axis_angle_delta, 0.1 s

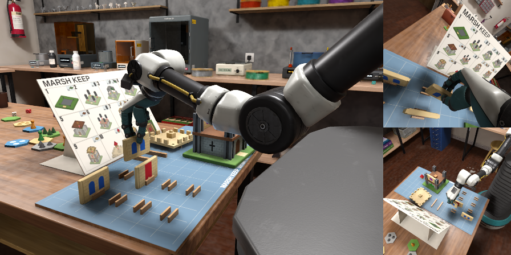R 648 -269 116, 0 -2 -100, 100 -5 0, 6, tips 15 36 124, 24 57 125, 7 58 125, -10 40 59, -21 40 54. Base. Camera 88 248 357, 57 -78 -27, -81 -59 0

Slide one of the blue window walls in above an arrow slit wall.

position: -1.1 -2.4 1.5; rotation: -0.08 0.07 -0.99 9.6; gripper: 0.0; thumb: 0.2 1.6 -0.6; index: -0.2 -1.0 -0.4; middle: -0.1 -0.7 -0.3; ring: 0.0 0.1 -0.3; little: 0.0 0.1 -0.2
base: 0.0 0.0 0.0
